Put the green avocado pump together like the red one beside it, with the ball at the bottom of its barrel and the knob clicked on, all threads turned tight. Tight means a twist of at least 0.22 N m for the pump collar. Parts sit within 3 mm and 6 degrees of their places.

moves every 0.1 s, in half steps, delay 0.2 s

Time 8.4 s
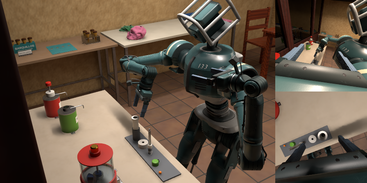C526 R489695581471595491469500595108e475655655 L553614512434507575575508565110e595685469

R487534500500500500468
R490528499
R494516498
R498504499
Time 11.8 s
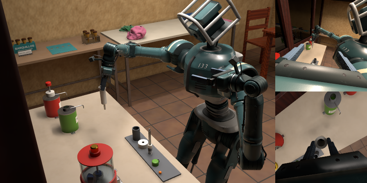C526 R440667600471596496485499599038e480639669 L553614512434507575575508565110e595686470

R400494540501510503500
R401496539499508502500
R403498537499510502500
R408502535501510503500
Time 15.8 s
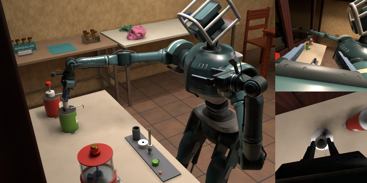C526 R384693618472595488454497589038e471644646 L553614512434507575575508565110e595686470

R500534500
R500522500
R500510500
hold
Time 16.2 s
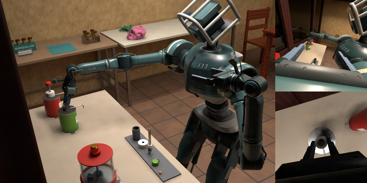C526 R384702618472595488454497589038e472648645 L553614512434507575575508565110e595686470

R499502502
hold
R499502502500500500516
hold
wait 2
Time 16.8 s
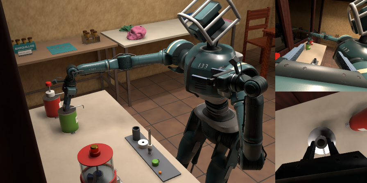C526 R384703618472595488454497589038e472648645 L554614512434507575575508565110e595686470

hold
hold
R509480499
R518462497500498500477
R531466483500496500500
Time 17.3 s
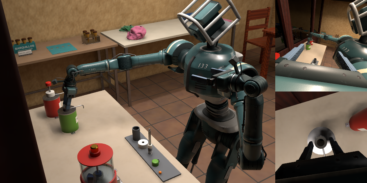C526 R384703618472595488454497589054e472648645 L553614512434507575575508565110e595686470

R546480465500494500500
R561488449500490500500
R571490437500486500500
R578492431498486499500
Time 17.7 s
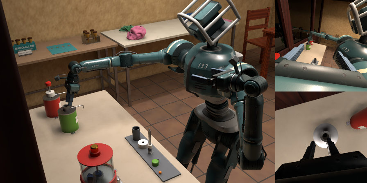C526 R391697614472595488451497587035e474648654 L553614512434507575575508565110e595686470

R576492430498488499500
R576492430498486499500
R577496429500486500500
R577500429500486500500
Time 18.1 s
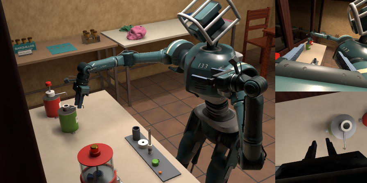C526 R408694600473595484443497582031e476649660 L553614512434507575575508565110e595686470

R577502429498486499500
R576506430498488499500
R575510432498488499500e492506478
R575514432498488499500e492506474
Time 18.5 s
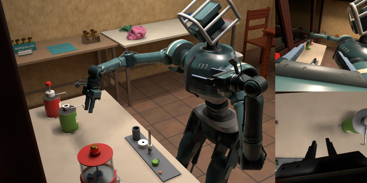C526 R425694584474595481435498576031e476651659 L553614512434507575575508565110e595686470

R576514430499488502500
R577516433499488502500
R577520433498488499500
R575522432498490499500
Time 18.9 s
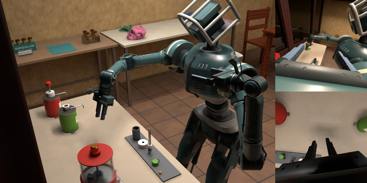C526 R442697569476594478428498569031e475652653 L553614512434507575575508565110e595685470

R573524432500490500500
R575524432500488500500
R575526434498488499500
R574528436498490499500
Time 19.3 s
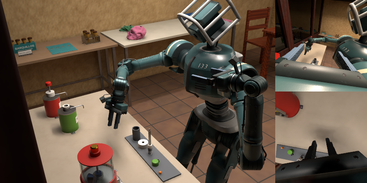C526 R459701554477594475422498563031e473657642 L553614512434508575575508565110e595686470

R574530436499490502500
R574532436499488502500
R575534439498488499500
R575536439498488499500
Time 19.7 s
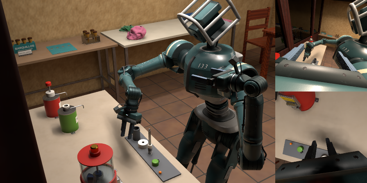C526 R476708539479594473417498556031e474662628 L553614512434508575575508565110e595686470

R575538441497488501500
R575542445497486501500e525520439
R575544447498486499500
R569544451498488499500
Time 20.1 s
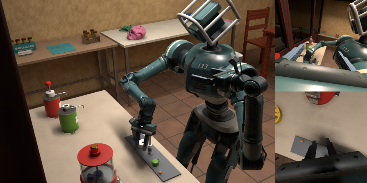C526 R493716526481593470412498548031e479668613 L553614512434508575575508565110e595685470

R562542460498488499500
R546532471498490499500
R531524483500494500500
R516512491
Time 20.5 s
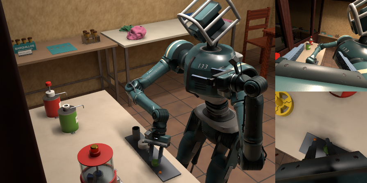C526 R509725515485593467408499539031e485673602 L553614512434507575575508565110e595685469

hold
hold
hold
hold
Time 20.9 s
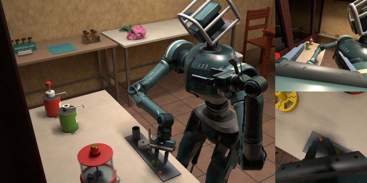C526 R513729512486593467407499537031e488675599 L553614512434507575575508565110e595685469

R499518496
R499536491
R497538489
R497530489
R498518493
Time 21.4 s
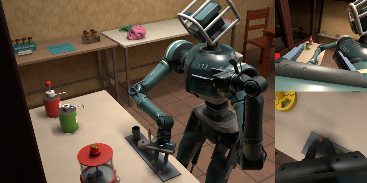C526 R513733512486593467407499537031e489676598 L553614512434507575575508565110e595686469

hold
R500500500
R500500500497498501478
hold
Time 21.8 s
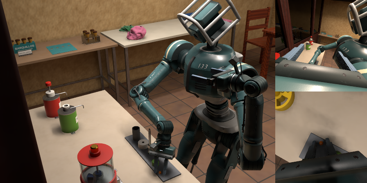C526 R512737510486593467407499537031e491678597 L553614512434507575575508565110e595686469

R500500500500500500500
hold
hold
hold
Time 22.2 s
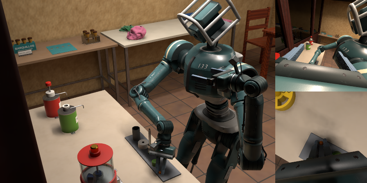C526 R512737510486593466407499536013e491678598 L553614512434507575575508565110e595686469

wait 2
R502476507
R499452516500502500500
R479444527500506500500
R456448536500508500500
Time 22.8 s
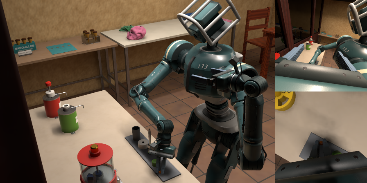C526 R513735511486593466407499536012e490677598 L553614512434507575575508565110e595686469

R434454546501510498500
R420458551501512498500
R415460554502514501500
R414460556502516501500
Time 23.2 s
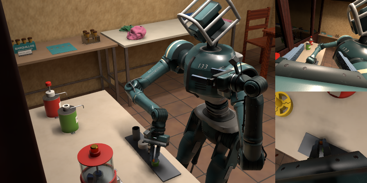C526 R504723518484593466409499542012e483672606 L553614512434507575575508565110e595686469

R416460556500516500500
R417462559500514500500
R419464559500514500500
R418468561500516500500
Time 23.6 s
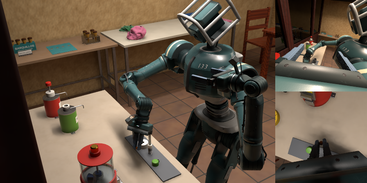C526 R484714531480593469415499552012e476666620 L553614512434507575575508565110e595686469

R419470566502518501500
R420472568502518501500
R422474571500518500500e498472563
R425476572500518500500
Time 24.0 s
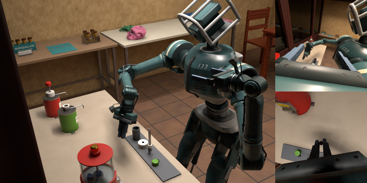C526 R466707545477593472422499562012e474661635 L553614512434507575575508565110e595686469

R426478577500520500500
R426480577500520500500
R425484578500520500500
R425486578500522500500
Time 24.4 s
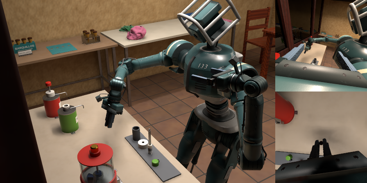C526 R449701561473593476431499573012e474656649 L553614512434507575575508565110e595686470

R426488577502522501500
R424488576502522501500
R423490578500522500500
R424492576499522502500
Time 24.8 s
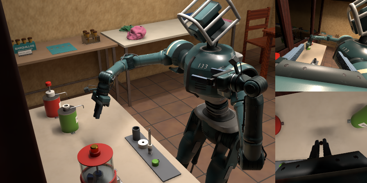C526 R432698578469593481444499583012e476653659 L553614512434507575575508565110e595686470

R422494575499522502500
R421496573500522500500
R421498573500522500500
R421498573501524503500
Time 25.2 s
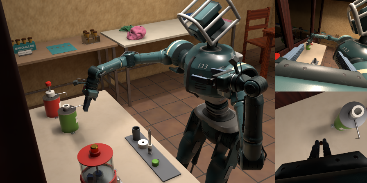C526 R415696595466593486459499591012e478651663 L553614512434507575575508565110e595686470

R425498568501522503500
R432498559500520500500
R447500546500516500500
R465500530502510501500
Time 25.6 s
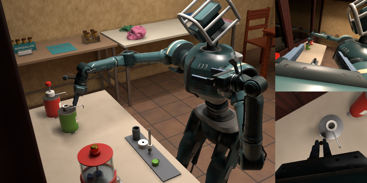C526 R397696611464593492475499597012e477649661 L553614512434507575575508565110e595686470

R483500513
R495500503
hold
hold
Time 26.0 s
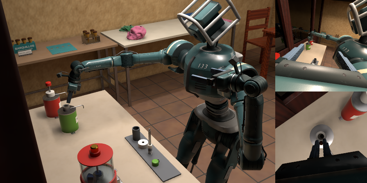C526 R388695618464593495484498599012e475648656 L553614512434507575575508565110e595686470

hold
R486508497
R473514497497502501500
R476518496
R485516499
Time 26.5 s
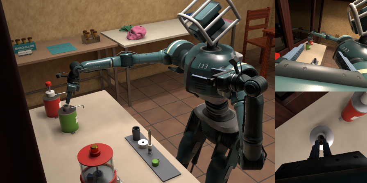C526 R386697618464593495484499599012e474649654 L554614512434507575575508565110e595686470

R494510500
hold
hold
hold
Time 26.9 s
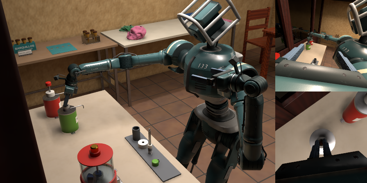C526 R383699618463593495484499599012e473649650 L553614512434507575575508565110e595686470

R499500502500500500512
hold
R500500500
hold
hold
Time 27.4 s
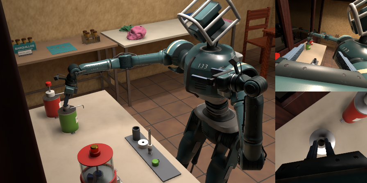C526 R383699618463593495484499599024e473649650 L553614512434507575575508565110e595686470

hold
hold
hold
hold
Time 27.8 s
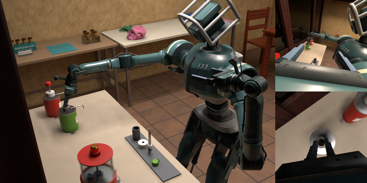C526 R383699618463593495484499599024e473649650 L553614512434507575575508565110e595686470

hold
hold
R500496500500500500506
R507480498500498500500
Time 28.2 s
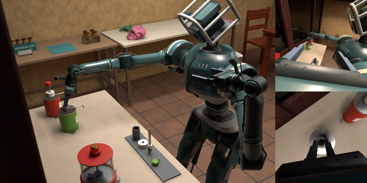C526 R383699618463593495484499599024e473649650 L553614512434507575575508565110e595686470

R517462493
R538460481500492500500
R559466469501488498500
R575472458501484498500
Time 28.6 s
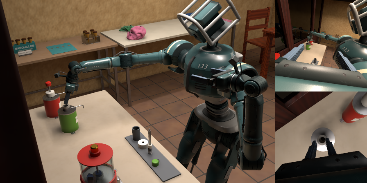C526 R386694617463593494483499598030e473648652 L553614512434507575575508565110e595686470

R583472452500482500500e516490546
R590476452501484498500
R592482451501486498500
R593486449499486497500
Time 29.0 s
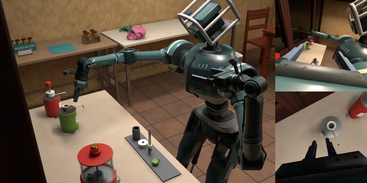C526 R404688608464593490471499596030e477647663 L553614512434507575575508565110e595686470

R592488451499486497500
R594490451501486498500
R594492451501488498500
R593494449501488498500
